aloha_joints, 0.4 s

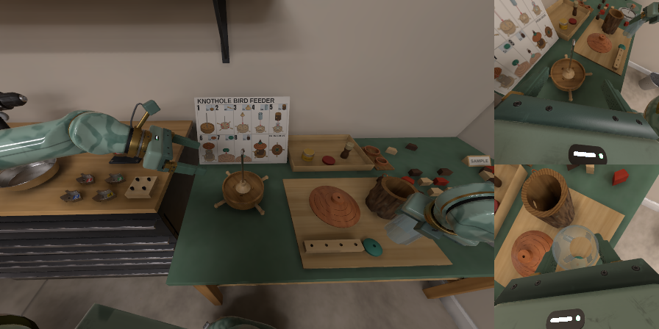R joints 81 76 -88 132 77 -103 -51, 436 -384 148, 44 -33 -84, -60 -80 0, 65. L joints 103 81 -100 128 -84 38 -32, 450 206 261, 43 -71 -56, -86 -51 -2, 100. Torso joints 334. Base. Camera 148 15 554, 71 13 -70, 18 -98 0
[1.800, 1.405, -1.742, 2.231, -1.458, 0.657, -0.565, 0.90, 1.409, 1.328, -1.533, 2.302, 1.343, -1.802, -0.887, 0.59, 0.334, 0.000, 0.000, 0.000]

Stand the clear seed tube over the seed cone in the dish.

[1.802, 1.406, -1.740, 2.232, -1.458, 0.660, -0.565, 0.90, 1.585, 1.132, -1.512, 2.352, 1.562, -1.948, -0.902, 0.53, 0.334, 0.000, 0.000, 0.000]
